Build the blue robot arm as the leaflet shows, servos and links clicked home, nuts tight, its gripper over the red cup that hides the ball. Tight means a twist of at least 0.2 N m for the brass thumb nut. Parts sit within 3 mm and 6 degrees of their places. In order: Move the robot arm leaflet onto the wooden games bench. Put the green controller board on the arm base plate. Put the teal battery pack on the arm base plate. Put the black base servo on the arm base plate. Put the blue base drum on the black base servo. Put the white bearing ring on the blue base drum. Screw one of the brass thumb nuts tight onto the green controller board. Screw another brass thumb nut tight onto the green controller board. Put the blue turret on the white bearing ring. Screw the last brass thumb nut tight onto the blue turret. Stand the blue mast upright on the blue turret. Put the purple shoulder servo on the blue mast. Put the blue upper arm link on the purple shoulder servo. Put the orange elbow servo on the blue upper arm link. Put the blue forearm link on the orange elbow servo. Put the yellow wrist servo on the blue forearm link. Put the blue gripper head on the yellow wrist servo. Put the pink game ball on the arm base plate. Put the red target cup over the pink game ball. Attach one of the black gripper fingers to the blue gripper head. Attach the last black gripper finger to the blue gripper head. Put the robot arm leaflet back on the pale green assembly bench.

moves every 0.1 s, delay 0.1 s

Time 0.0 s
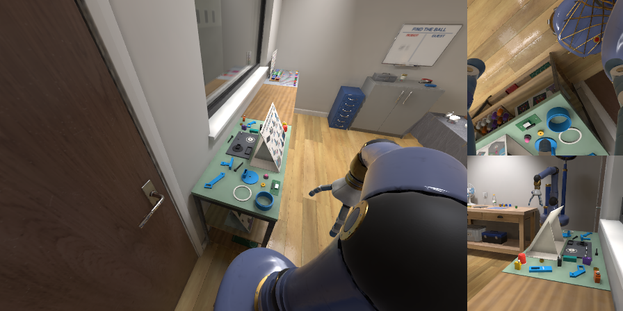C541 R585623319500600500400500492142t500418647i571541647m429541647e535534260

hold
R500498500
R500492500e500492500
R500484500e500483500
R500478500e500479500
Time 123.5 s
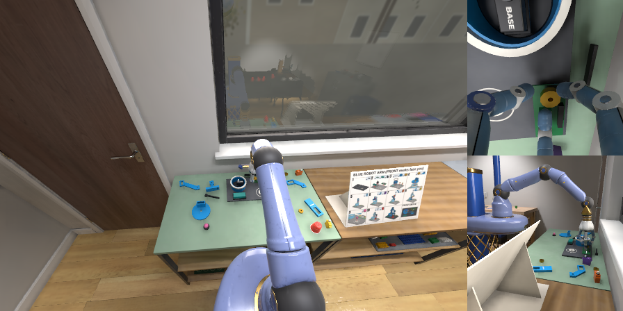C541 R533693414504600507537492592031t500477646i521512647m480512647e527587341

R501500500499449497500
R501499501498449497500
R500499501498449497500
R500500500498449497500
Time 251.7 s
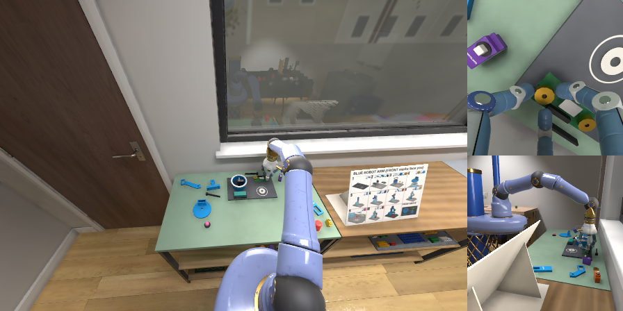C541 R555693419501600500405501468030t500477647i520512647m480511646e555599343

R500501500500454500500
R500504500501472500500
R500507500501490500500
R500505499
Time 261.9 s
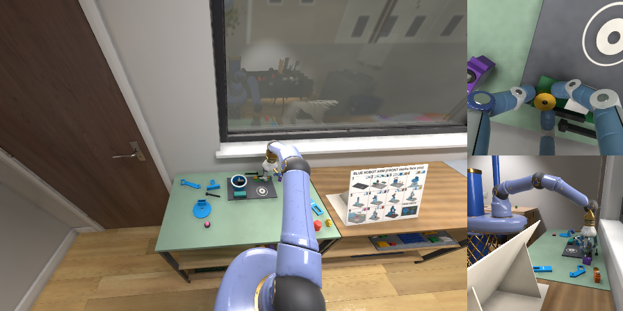C541 R555696419501600501401501512025t500479645i520505644m485513644e553600344

R500485500i500501500
R500486501t500498501i501504501m497500501
R500491500i502505502m495499502
Rt500497501i502505502
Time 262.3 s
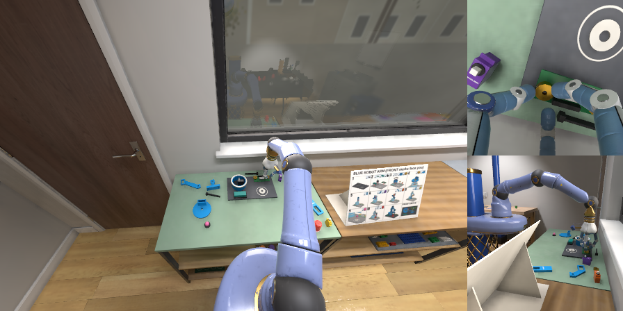C541 R555690419501600501401501512026t500478645i519507645m484513644e553597343

Rm496500501
Rm498500501
R498499499t500502500i498500500m501499500
R490494496500502500500t500504500i496498500m503498500
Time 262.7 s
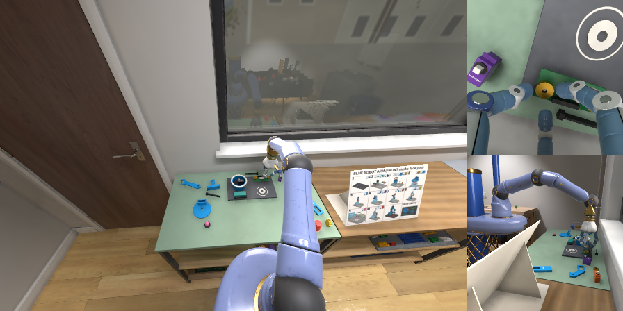C541 R555689419501600501401501512032t500475646i521511646m479512646e553596343

R480490491500506500500t500504500i496498500
R467488485500510500500t500504500i496498500m503498500
R456488481500514500500t500502499i497498499m503498499
R450488479499518500500t500511496i486492493m513492494
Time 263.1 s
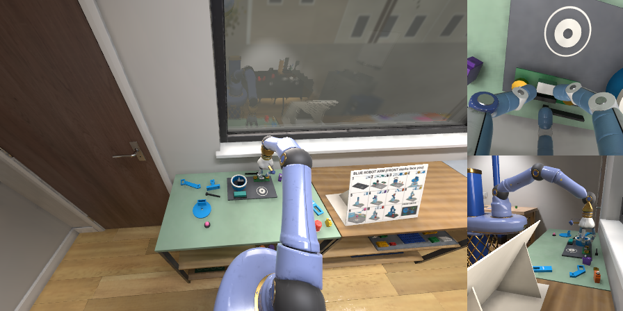C541 R544685414501600502403501524023t500480646i517509646m483510646e549588341

R448488477499520501500t500501500i498499499m501499500
R446488477499522501500t500507497i491495495m509495495
R446489476499524500500t500496502i506504503m495503503
R445491476499525500500i506504503
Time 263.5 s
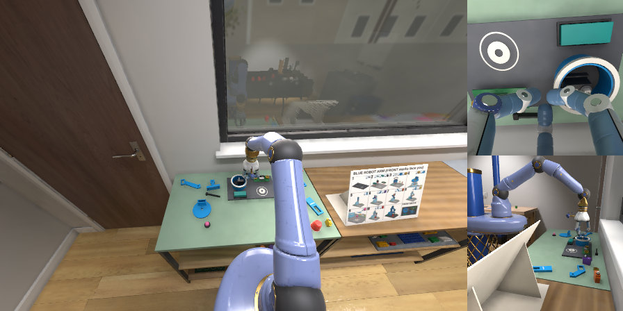C541 R521680404501600501415500553007t500487644i509505642m490506643e537576336

R446492477499525501500t500495503i507504504
R445494477499525501500
R445497476499526500500
R445499476500525500500
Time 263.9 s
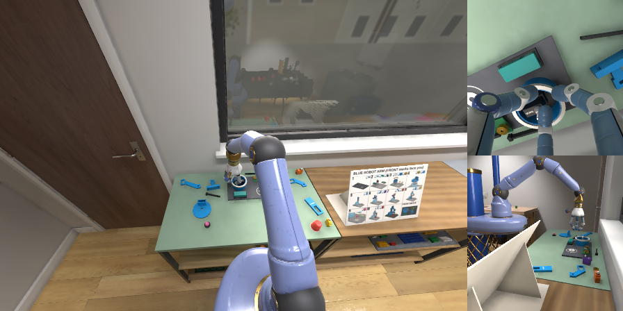C541 R497677394501600501441500581020t500482647i515509646m485509646e522570331

R445500475500524500500
R447501477499522501500
R450502479499520501500
R455503481500516500500
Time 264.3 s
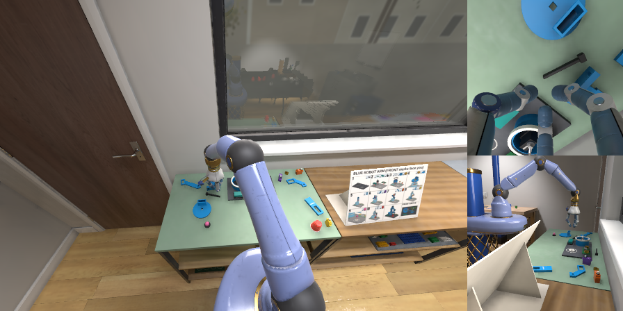C541 R473678384500600500473500596020t500482647i515509646m485509646e507569325

R460504482500513500500
R467506485500510501500
R475509489500507501500
R486512494500504500500
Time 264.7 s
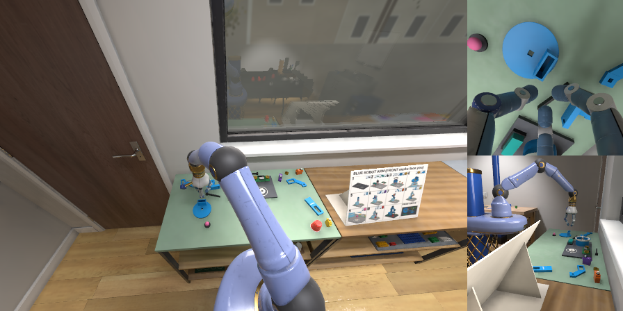C541 R457680377500600500491500600020t500482647i515509646m485509646e497571322

R495513498
R499509499
R500503500
hold
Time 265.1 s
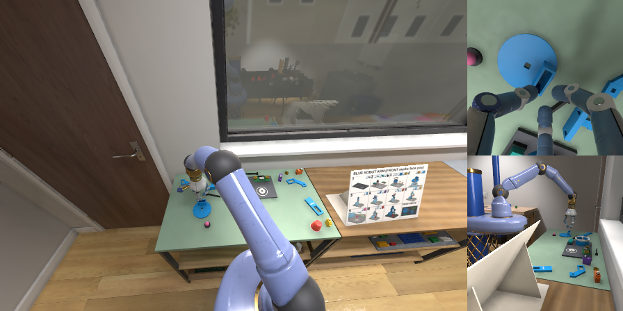C541 R455684375501600500493500600020t500482647i515509646m485509646e493575322

hold
hold
hold
R501499500
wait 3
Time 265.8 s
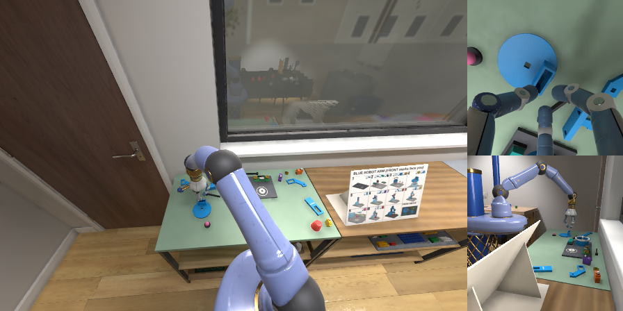C541 R455684376500600500493500600020t500482647i515509646m485509646e493574322

Rt500486499i501501500m499501500
hold
Rt500488500
hold
hold
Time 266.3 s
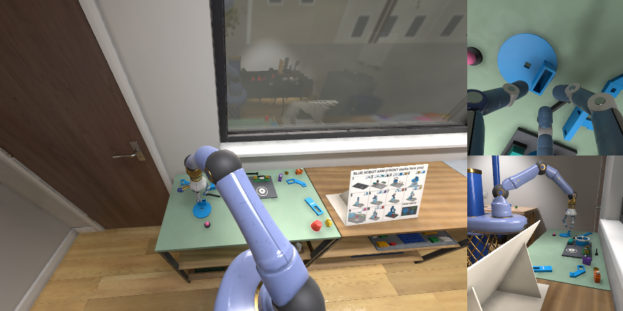C541 R455684376500600500493500600030t500468646i516509646m484510646e494574322

hold
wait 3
R500510502
R500520505
R500524505
